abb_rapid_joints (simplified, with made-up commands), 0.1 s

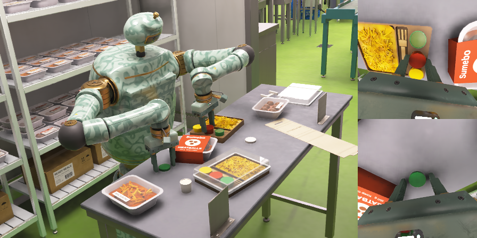R joints 97 58 -85 131 -129 112 57, 408 -223 13, 0 0 -100, -34 -94 0, 59. L joints 113 21 -94 119 134 -112 -47, 395 62 51, 0 12 -99, -3 -99 -12, 42. Torso joints 217. Base. Camera 1323 -1127 721, -62 68 -38, 76 64 -9
T_ROB_R: MoveAbsJ [97.2,57.6,-85.4,130.6,-129.4,111.5,56.6], v10, fine, tool0;
T_ROB_R: g_MoveTo 58.8;
T_ROB_L: MoveAbsJ [112.6,20.8,-94.2,119.0,134.5,-112.2,-47.5], v10, fine, tool0;
T_ROB_L: g_MoveTo 41.6;
Set_torso [217.4];
Set_base [0.0,0.0,0.0];

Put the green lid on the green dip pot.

T_ROB_L: MoveAbsJ [112.6,21.2,-94.2,119.3,134.3,-112.1,-47.5], v20, fine, tool0;
T_ROB_L: g_MoveTo 38.2;
Set_base [0.0,0.1,0.0];
